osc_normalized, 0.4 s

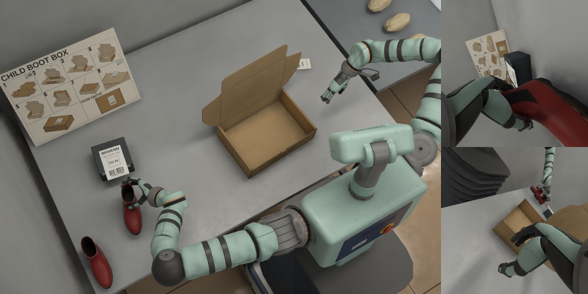R 427 -259 142, 0 -5 -100, -8 100 -5, 48, tips 12 9 104, 18 69 105, 4 69 105. L 450 537 106, 19 79 -58, -97 23 -1, 61, tips 13 -4 105, 18 -79 106, 3 -77 105. Base. Camera -154 592 1696, 35 -23 -91, -49 -87 3

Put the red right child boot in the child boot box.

[-0.001, -0.002, 0.000, 0.000, 0.000, 0.000, -0.19, 0.000, 0.000, 0.000, 0.000, 0.000, 0.000, 0.000, 0.000, 0.000, 0.001, -0.171, 0.283, 0.000, 0.000, 0.000, -0.13, 0.000, 0.000, 0.000, 0.000, 0.000, 0.000, 0.000, 0.000, 0.000, 0.000, 0.000, 0.000]
